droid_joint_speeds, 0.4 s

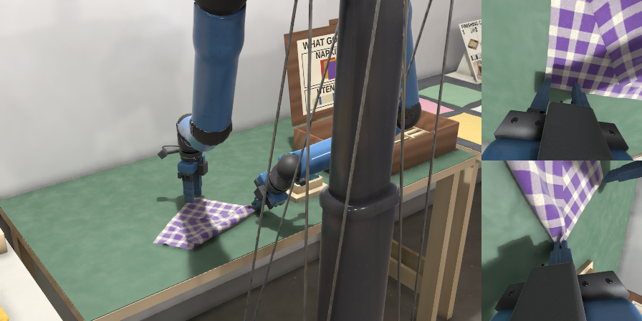R joints -55 -21 88 -43 -51 -12, 328 -66 827, 64 -1 -77, 77 0 64, 2. L joints -21 16 59 0 -76 -126, 487 60 831, 0 0 -100, -54 84 0, 42. Torso joints 843. Base. Camera -880 863 1678, 74 -53 -42, -59 -81 -1

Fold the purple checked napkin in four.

[0.00, 0.00, 0.00, 0.00, 0.00, 0.00, 0.97, 0.00, 0.07, -0.23, 0.00, 0.17, 0.00, 0.55, 0.000, 0.000, 0.000, 0.000]
